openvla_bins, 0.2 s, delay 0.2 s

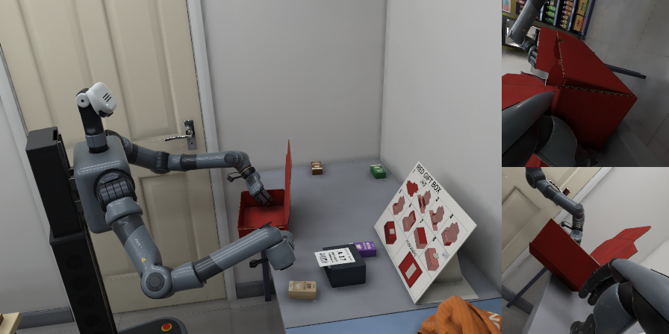R 103 285 1512, 20 59 78, -3 -79 61, 34, tips 16 22 123, 26 72 125, 6 72 124, -15 72 121. L 68 153 1916, 65 69 33, -5 -39 92, 5, tips 15 -28 123, 24 -48 124, 6 -51 125, -13 -55 121. Base. Camera 1770, -8 -90 -43

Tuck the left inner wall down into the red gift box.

128 128 128 128 128 128 91 128 128 128 128 128 128 128 128 128 128 128 128 128 122 125 129 121 135 0 128 128 128 128 128 128 128 128 128 128 129 128 128 128 128
